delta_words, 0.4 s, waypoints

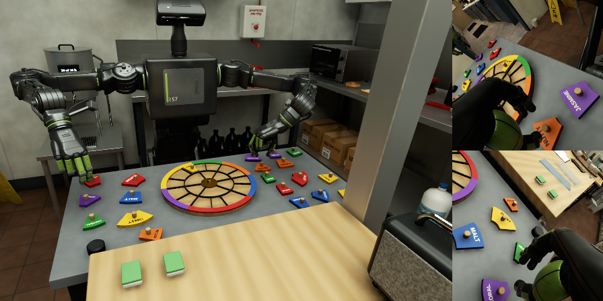R -388 422 693, 4 100 -3, 65 -5 -76, 22, tips 15 28 124, 24 65 125, 6 65 125, -10 40 66, -21 39 60. L 146 454 940, -6 100 0, 100 6 1, 29, tips 15 -25 124, 24 -69 125, 6 -69 125, -10 -40 66, -21 -39 59. Base. Camera 522, 1 43 90, 100 -3 0

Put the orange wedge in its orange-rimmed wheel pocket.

R down 1t500500500m500500500l500500499 L right 2 down 1 cw 1t500500500l500500500 B500500500
